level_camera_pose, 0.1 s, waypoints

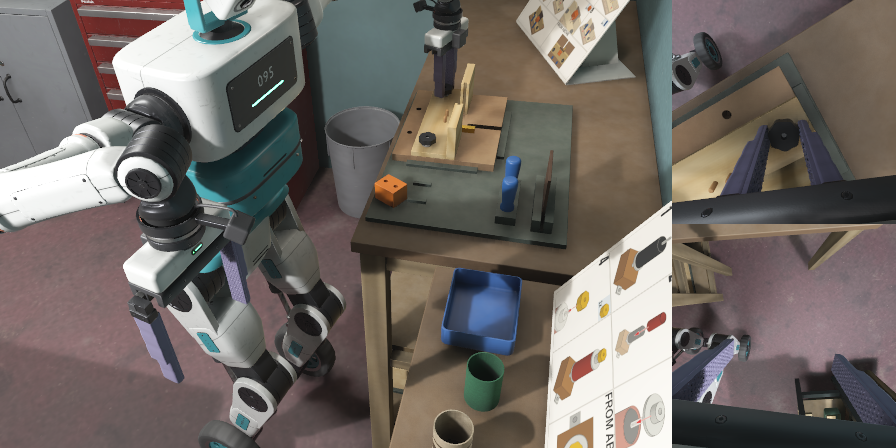R -206 606 512, 0 100 0, -49 0 -87, 128. L 218 794 1427, 0 100 0, 62 0 79, 38. Base. Camera 1707, -5 65 76, 100 7 0
R448651378500600500451500413128 L555698607500600500562500579038 B500500500

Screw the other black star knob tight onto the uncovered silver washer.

R448652378 L555699606501600501599499517029
